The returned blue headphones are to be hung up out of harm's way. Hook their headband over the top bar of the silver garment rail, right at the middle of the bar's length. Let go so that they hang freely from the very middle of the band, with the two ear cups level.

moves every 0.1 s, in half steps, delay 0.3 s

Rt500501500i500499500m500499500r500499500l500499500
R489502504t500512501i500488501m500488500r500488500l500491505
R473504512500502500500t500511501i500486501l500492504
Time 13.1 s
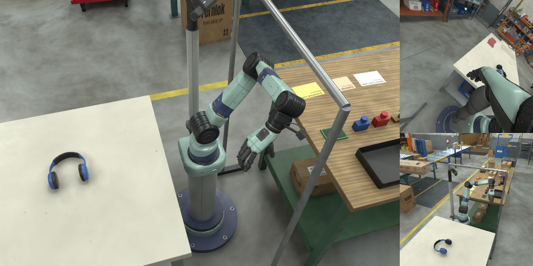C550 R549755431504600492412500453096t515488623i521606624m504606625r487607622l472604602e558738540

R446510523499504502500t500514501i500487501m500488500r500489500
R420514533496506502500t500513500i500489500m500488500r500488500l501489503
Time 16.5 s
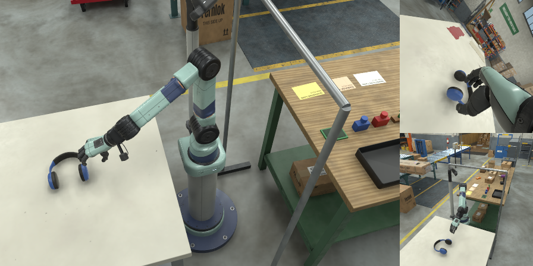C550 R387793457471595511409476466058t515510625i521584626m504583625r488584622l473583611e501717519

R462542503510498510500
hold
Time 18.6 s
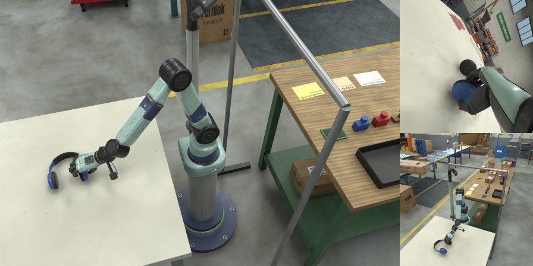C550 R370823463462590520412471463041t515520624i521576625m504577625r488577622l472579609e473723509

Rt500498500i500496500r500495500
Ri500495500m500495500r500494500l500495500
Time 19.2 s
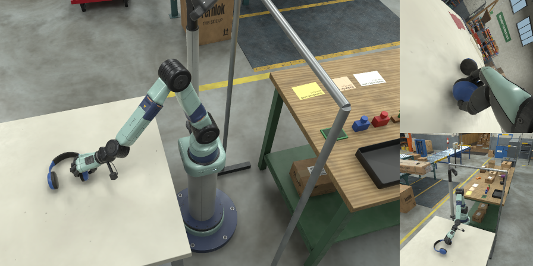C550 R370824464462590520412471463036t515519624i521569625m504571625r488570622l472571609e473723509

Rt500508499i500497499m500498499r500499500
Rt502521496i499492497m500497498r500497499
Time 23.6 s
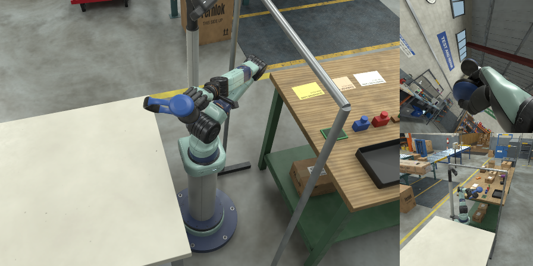C550 R490722459440521423504404472028t515522624i521564625m504565625r488568621l472562609e562775583

R601416553471468533500
R597414555471468533500
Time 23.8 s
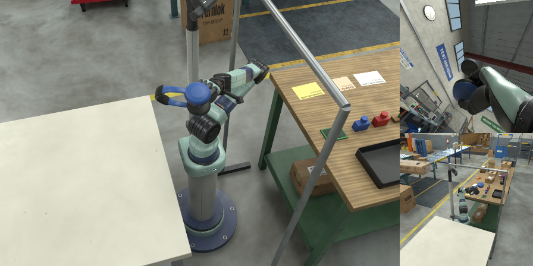C550 R498715462445510417514403480028t515522624i521564625m504565625r488568621l472562609e565780583

R592414558469466532500t500533489i500483494r499497499e521512481
R589414561468466533500e514500483
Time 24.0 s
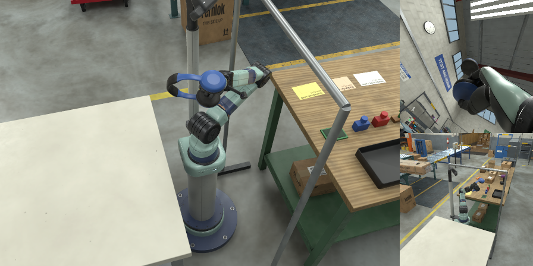C550 R506708466452499412523404488028t514521624i521564625m504565625r488568621l472562609e568785582

R585416563468468533500e507492488
R583416566470468535500e497480495
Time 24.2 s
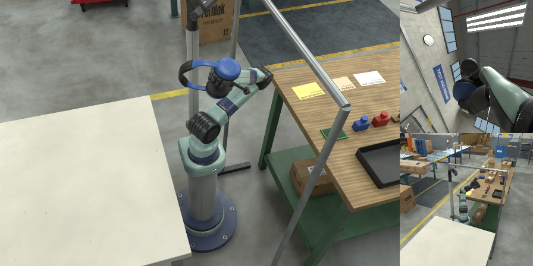C550 R514701470460489409532405497028t514521624i521564625m504565625r488568621l472562609e570787580

R579416568471468533500e490470500
R576416568471468533500
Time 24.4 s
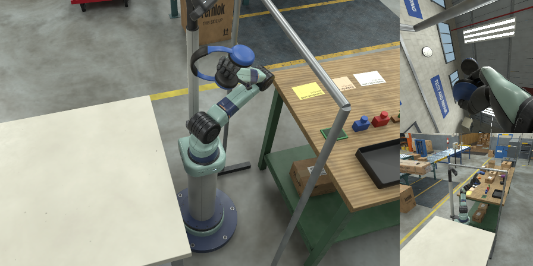C550 R521695474469479407540409508028t514521624i522564625m504565625r487567621l472562609e572788579

R568422565472470529500
R559428560474472526500
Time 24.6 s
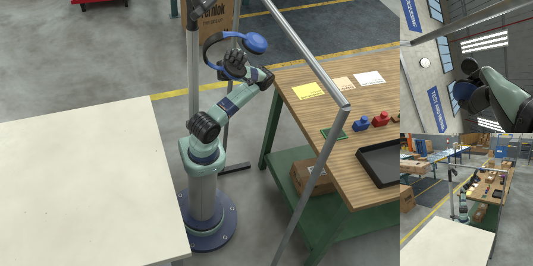C550 R528688479479469407547414518028t514521624i522564625m504565625r487567621l472562609e572787579

R545442549478478521500i499484495m500491497l501499500
R532456536485482516500
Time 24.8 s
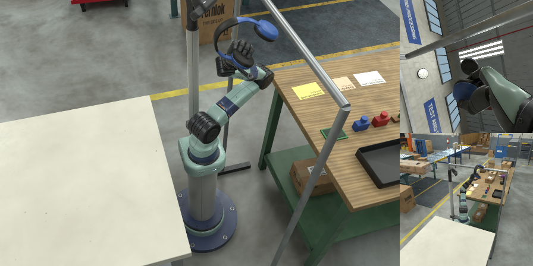C550 R533683483487463408551418526028t514521624i522564625m504565625r487567621l472562609e571785579

R520474523
Re497490497
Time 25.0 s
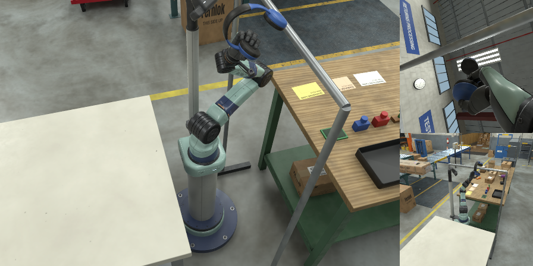C550 R539676489499455411555425537028t514521624i522564625m504565625r487567621l472562609e569782579

hold
hold
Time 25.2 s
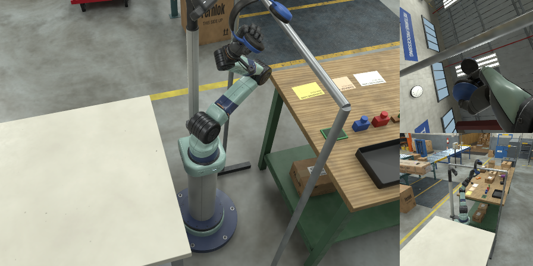C550 R542673492505451413556429543028t514521624i522564625m504565625r487568621l472562609e567779580

R500498500
hold
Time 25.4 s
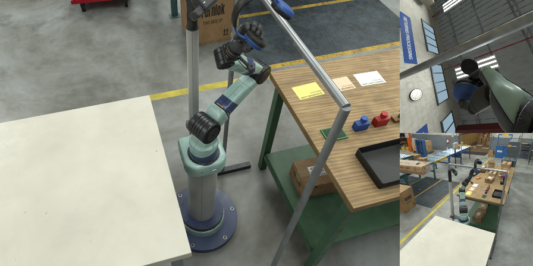C550 R543672493507450414557431544028t514521624i522564625m504565625r487568621l472562609e566778581

R503500500
R517506501500502500500
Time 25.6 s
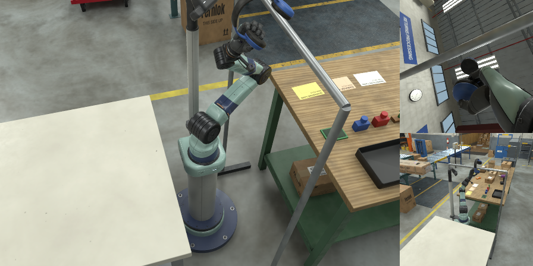C550 R543672493507450414557431545028t514521624i522564625m504565625r487568621l472562609e567778580

R535514505500504503500
R548520513500504513500t502533489r501497500l501498499
R552524524497504523500e502528514
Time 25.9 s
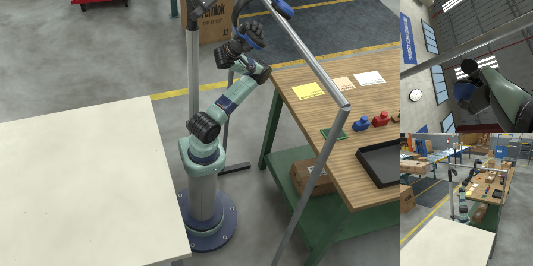C550 R543672493507450414557431545028t514521624i522564625m504565625r487568621l472562609e567778580

R545524531494502533500e492514517
R534522535490502538500
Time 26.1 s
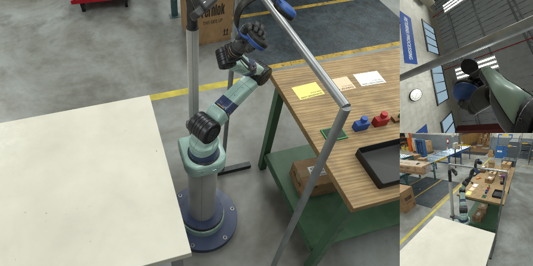C550 R545673494506450414557431544028t514521624i522564625m504565625r487568621l472562609e567780580

R522520533489500540500
R515520532489500540500
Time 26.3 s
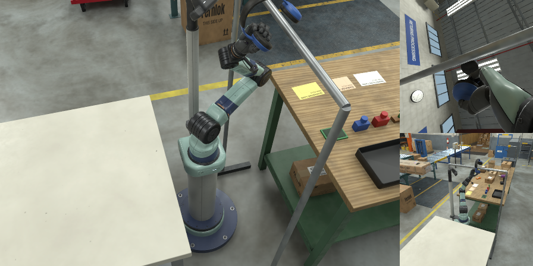C550 R550674495508450414562435544028t514521624i522564625m504565625r488567622l472562609e568782581

R508518532489500540500
R505520529490500541500e470474515
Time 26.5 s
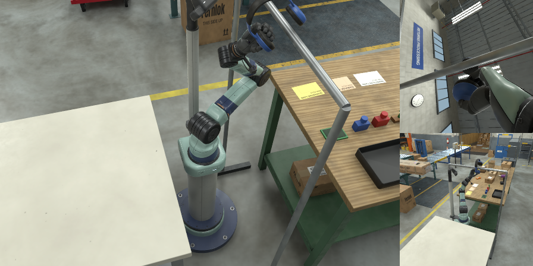C550 R552676498513449415568443545028t514521624i522564625m504565625r488567622l472562609e567783582

R500520528490500541500t502533489r500496499l501499500e470470512
R497522526490498541500e471470510
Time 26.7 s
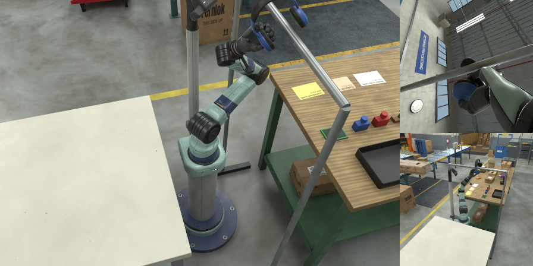C550 R554678501518448417574451547028t514521624i522564625m504565625r488567622l472562609e565782584

R493524525489498540500
R490526522490498538500
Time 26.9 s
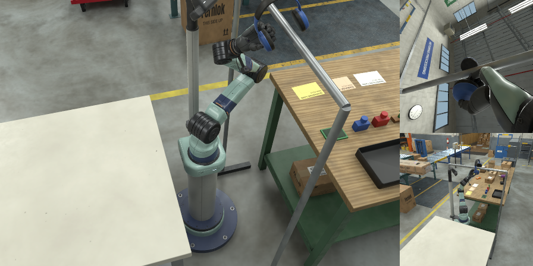C550 R554679502522448418578458547028t514521624i522564625m504565625r488567622l472562609e563780585

R488530524490500538500
R488534524492500539500
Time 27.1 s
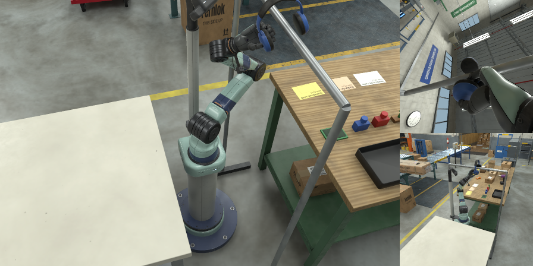C550 R554681505529448420582471549028t514521624i522563625m504565625r487567622l472562609e561778586

R490544525490500538500e478484508
R494554523490500538500
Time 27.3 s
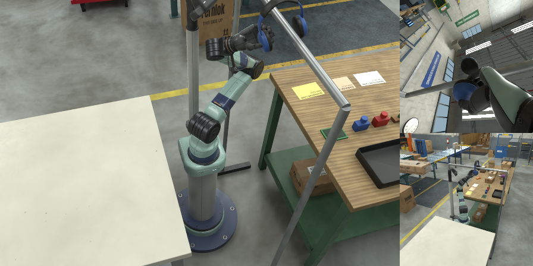C550 R554683507535449421585481550028t514521624i522563625m504565625r487567622l472562609e559776586

R498556519492500529500
R501554511497500520500
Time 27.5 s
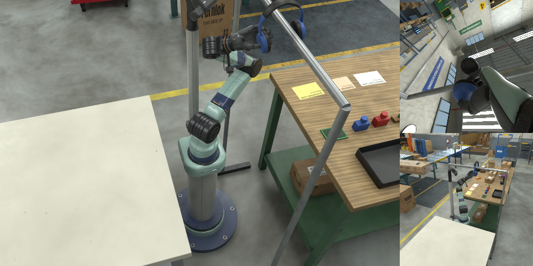C550 R553686509540451422586491550028t514521624i522563625m504565625r487567622l472562609e556774587

R502538507
hold
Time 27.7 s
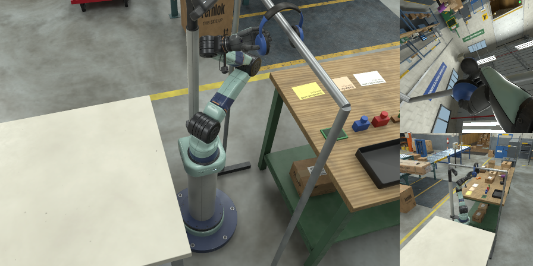C550 R553690511544453424587501550028t514521624i522563625m504565625r487567622l472562609e555773588

hold
R500502500t503533489i498484494
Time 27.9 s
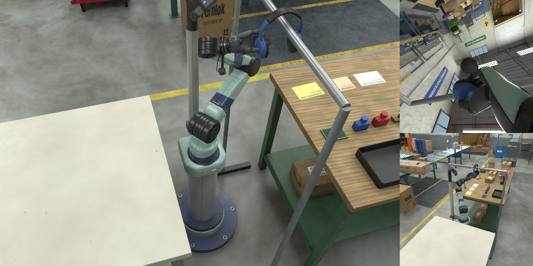C550 R553694512547454424586506550028t514521624i522563625m504565625r487567622l472562609e554774589

hold
hold
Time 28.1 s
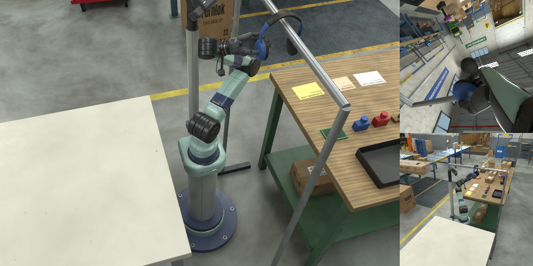C550 R553696512547455424586507550028t514521624i522563625m504565625r487567622l472562609e554775590

R500504500500500497500
R500510500
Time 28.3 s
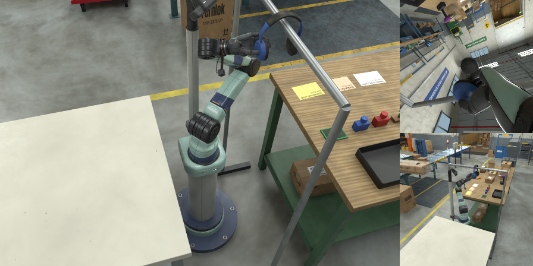C550 R553696512547455424586507550028t514521624i521564625m504565625r487567622l472562609e554776590

R499514502501500496500
R499516502
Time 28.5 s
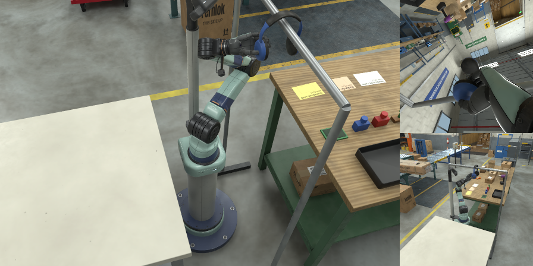C550 R553696512547455424586507550028t514521624i521564625m504565625r487567622l471562609e554776590

R499514502
R500512500500502497500
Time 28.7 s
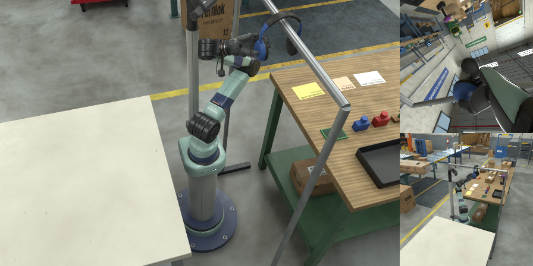C550 R553697512547455424586507550028t514521624i520564625m504565625r487567622l471562609e555776590

R502508501
R500506500
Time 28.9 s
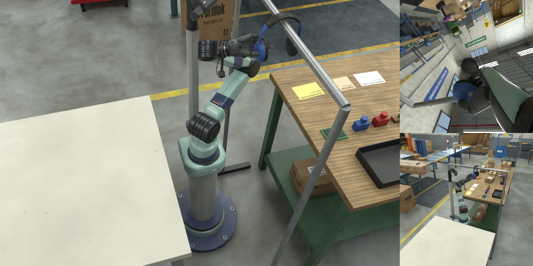C550 R553698512547455424586506550028t514521624i520564625m504565625r487567622l471562609e555777590

hold
hold
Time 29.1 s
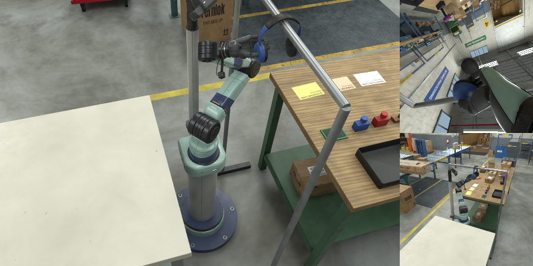C550 R553699512546454424587505550028t514521624i520564625m504565625r487567622l471562609e555778590

hold
Rt503525493i500487496m501494498
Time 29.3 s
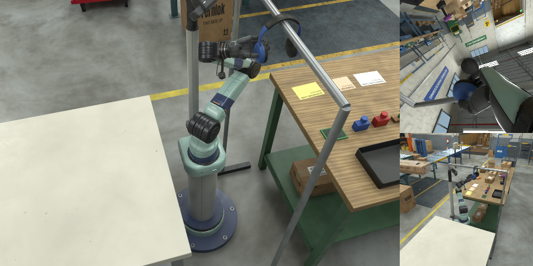C550 R553699512546454424587505549028t514521624i520564625m504565625r487567622l471562609e556779591

Rt501509499i500496499m500498500r500499500l501500500
Rt500499500i500501500m500501500r500501500l500501500
Rt500497500i499503500m500503500r500504500l500503500
Rt500496500i500505500m500505500r500505500l499505500
Rt500489500i500517500m500515500r500511500l500516501
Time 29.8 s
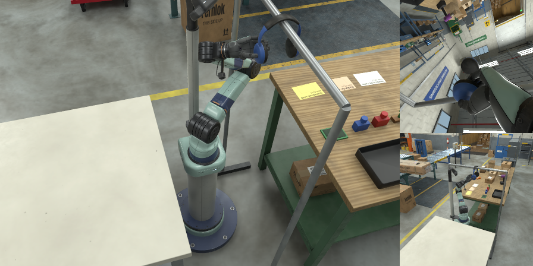C550 R553700512546454424587505549029t514521624i521564625m504565625r487567622l471562609e556779591

Rt500493500i500514500m500512500r500510500
Rt501497500i500509500l501512500
